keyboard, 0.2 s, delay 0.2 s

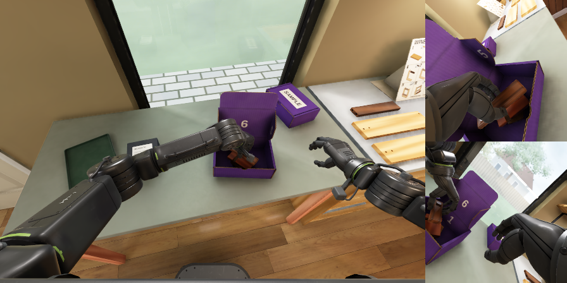R 307 457 304, -10 88 46, -18 -47 87, 31, tips 13 18 105, 17 61 105, 4 61 105, -10 61 102, -23 63 91. L 113 556 380, -1 100 -1, -65 -1 -76, 24, tips 12 -20 104, 18 -57 105, 4 -57 105, -10 -57 102, -24 -53 92. Base. Head 0 52. Camera 1519, 0 79 61, 100 0 0

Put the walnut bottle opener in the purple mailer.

L> x15
